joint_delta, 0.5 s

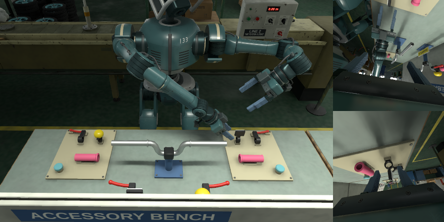R joints 101 -19 -129 79 -52 7 -18, 367 274 881, 0 71 -71, -100 -1 -1, 48. L joints 90 80 -74 102 -46 86 -63, 401 294 1105, 1 -70 -71, 100 0 1, 110. Torso joints 392. Base. Camera 1116 -10 1654, -76 0 -65, 0 100 0

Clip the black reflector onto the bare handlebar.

R487488494482502496504500 B500500500
